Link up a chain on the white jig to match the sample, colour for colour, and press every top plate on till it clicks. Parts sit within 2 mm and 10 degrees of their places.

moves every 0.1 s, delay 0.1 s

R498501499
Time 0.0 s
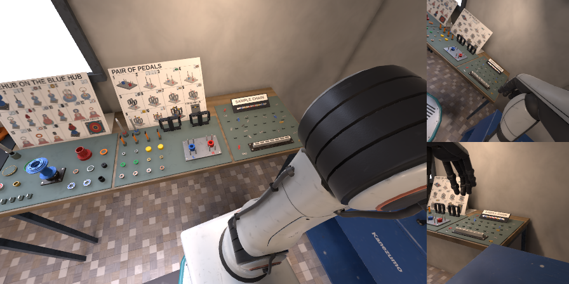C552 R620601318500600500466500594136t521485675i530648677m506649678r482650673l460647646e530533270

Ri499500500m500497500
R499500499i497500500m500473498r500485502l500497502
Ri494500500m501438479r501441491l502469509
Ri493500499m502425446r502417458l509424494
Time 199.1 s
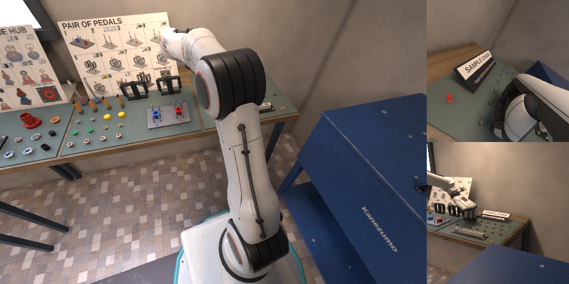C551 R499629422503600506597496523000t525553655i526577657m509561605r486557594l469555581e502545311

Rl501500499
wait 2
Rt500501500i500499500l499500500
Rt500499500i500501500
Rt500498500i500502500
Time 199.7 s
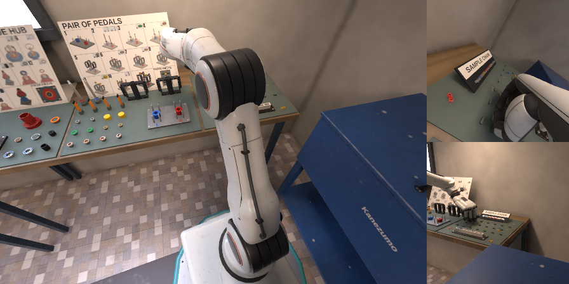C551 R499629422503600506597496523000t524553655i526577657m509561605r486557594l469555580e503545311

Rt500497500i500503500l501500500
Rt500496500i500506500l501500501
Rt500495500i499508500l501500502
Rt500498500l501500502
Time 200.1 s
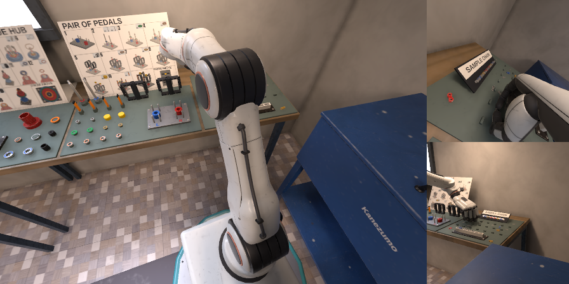C551 R500629422503600506597496523001t524549655i526582657m508562605r486557594l469555581e503545311

Ri499503500l501500502
Rl500501502
hold
Rt500500499
R499499498l501500501
R499495498
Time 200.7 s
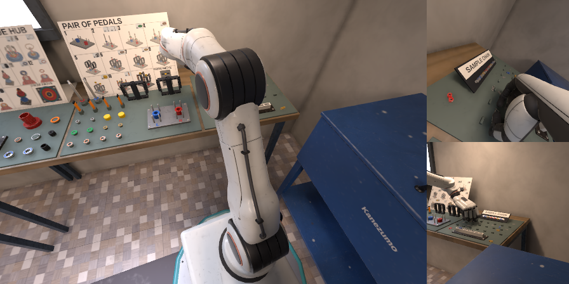C551 R499629422503600506597496523005t524547655i525586657m508562605r486557594l469556584e503545311

R499489497
R500486492500497500500
R501486487500494500500
R501489487500494500500
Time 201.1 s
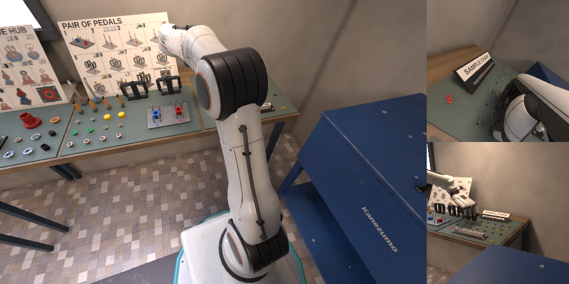C551 R500624420502600506597496526005t524547654i525586657m508562605r486557594l470555585e504542306

R500494490500495500500
R499498494
hold
hold
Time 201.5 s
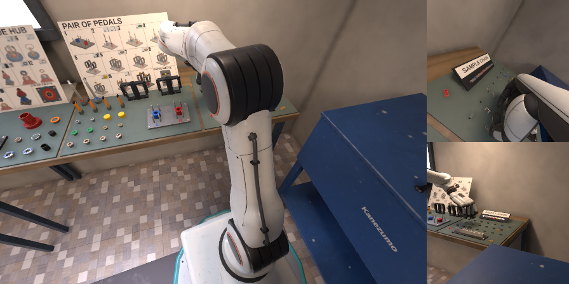C551 R500621417502600506595496531005t524547654i525586657m508562605r486557594l470555585e506540302

R500501499
R500500499500499500500t500502500i500497499
R500500500500493500500t500505500i500494499
R500500501500486500500i500495500
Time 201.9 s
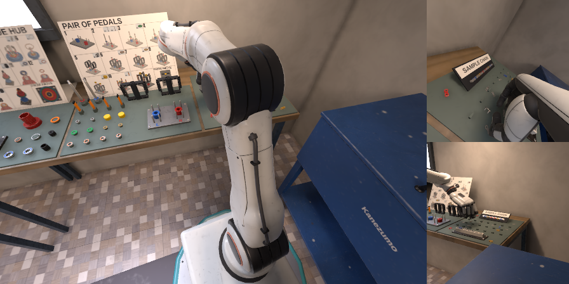C551 R500621417502600506593496535002t524549654i526584657m508561605r486557594l470555585e506539301

R501500501500482500500t500504500i500495500
R501500501500482500500t500503500i501495500
R501500501501482500500t500503500i501494499
R501500501501482500500t500503500i501494499
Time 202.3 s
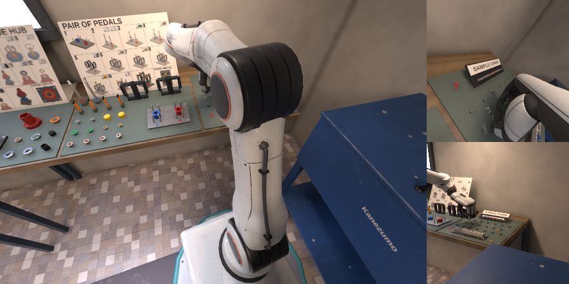C551 R500622418500600506581496559000t524554654i526578657m509561605r486557594l470555585e510536295

R501499501501482500500t500504500i501496500
R501500501501483501500t500504500
R501500501501483501500t500504500
R501499501501482500500t500501499i500497499m500501499r500500498l500500499
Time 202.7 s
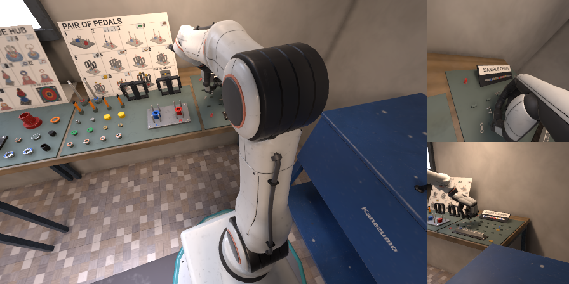C551 R501621419498600506562497578000t524557655i527575658m508561605r486557594l470555585e514534289

R501500501500482500500t500502498i500496498m500500496r500500496l500500497
R501501501500482501500m501500495r500500496l501500496
R501500501501482501500m501500495r500500496l501501496
R501499501501482501500m500500496r500501496
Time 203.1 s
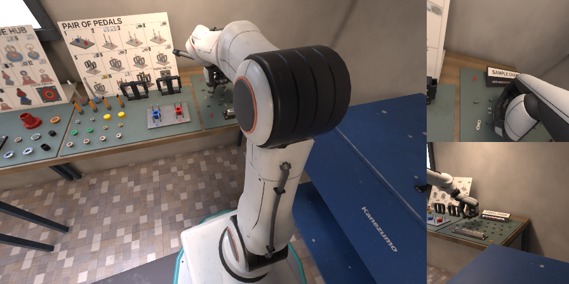C551 R502621420497600505538497592000t524557654i527574657m509562600r486557590l470556581e517533286

R501500501500482500500t501502499l500501498
R501500502500482500500i501498499m500500498r500501498
R501500502501483501500l500500499
R500500501501483501500t500502499
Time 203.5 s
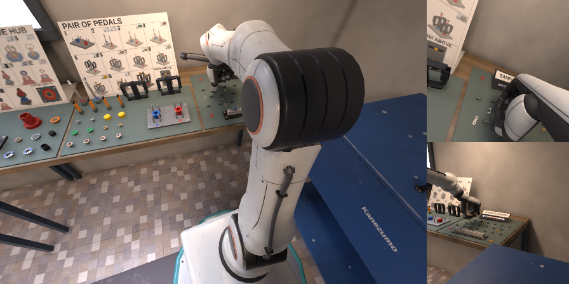C551 R502621421496600503512497599000t525557654i528574657m509562597r486558587l470557579e518533285

R500500501501482501500
R501500502500482501500
R501500502500482501500
R500500502500482501500t500501499
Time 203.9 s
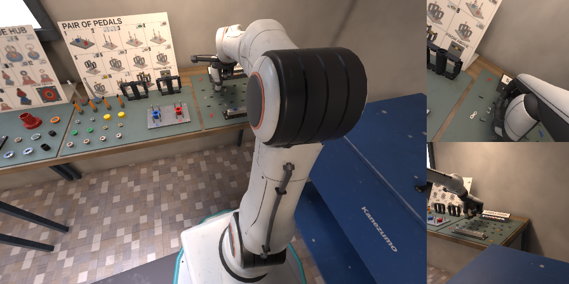C551 R503621422495600502485497599000t524557654i528574657m509562597r486558586l470557578e520533287

R500500502500482501500
R500500502500483501500
R499500500500490501500i500499499
hold
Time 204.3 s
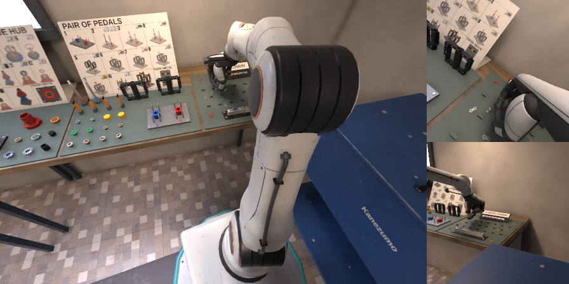C551 R503621423495600501464497593000t524556654i528574657m509562597r486558586l470557578e521534291

R499500499500500501500
hold
hold
R494505498
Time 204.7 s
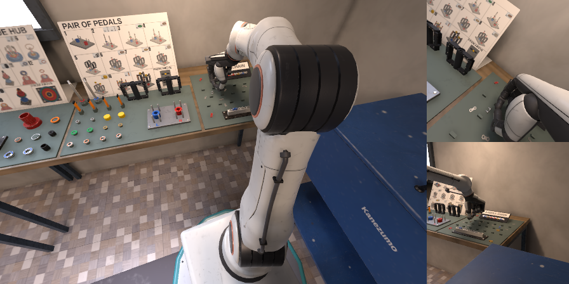C551 R503621423494600501464497593000t524556654i528574657m509562597r486558586l470557578e521534291

R490509497i500498499
R490512497500501500500
R494512498
R497510499
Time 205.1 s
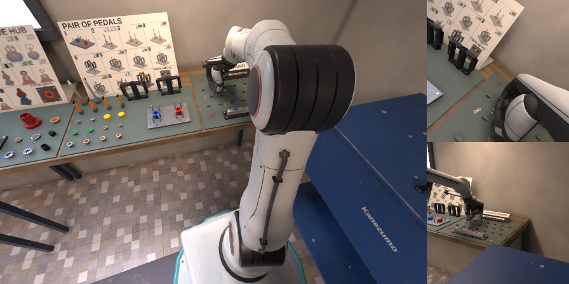C551 R500626423494600501464497593000t524556654i527574657m509562597r486558586l470557578e520534292

R499507499
R499503499
hold
Rt501504499i501497499m500501499r500501498l501501499
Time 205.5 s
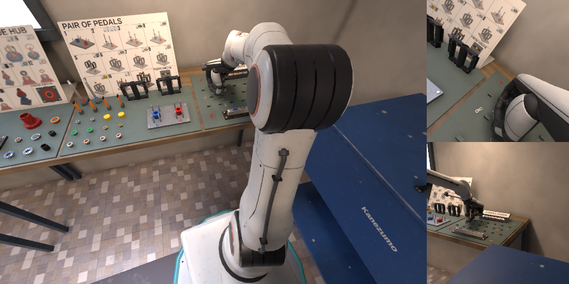C551 R500627423494600501464497593000t524556654i527574656m509562597r486558586l470557578e520535292

Rm500501497r500501497l500501497
Ri500497499l501499499
Ri499496499l501499499
hold
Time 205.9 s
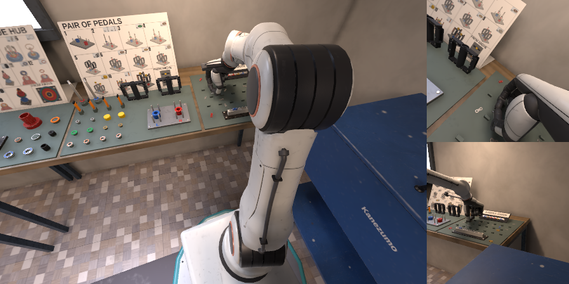C551 R500627423494600501464497593000t524557654i527574656m509563594r486559584l470557576e520535292

Rl501499500
hold
Rl501499500
Rl501499500
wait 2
Rl501499500
hold
Rl501500501
Rl501500501
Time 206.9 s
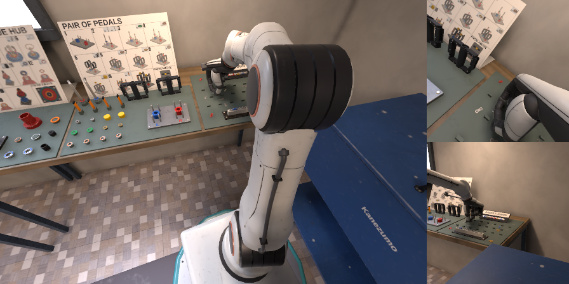C551 R500627423494600501464497593000t524557654i527573656m509563594r486559584l471555577e520535292

hold
R500503498
R501503498l501500500
R502503499
hold
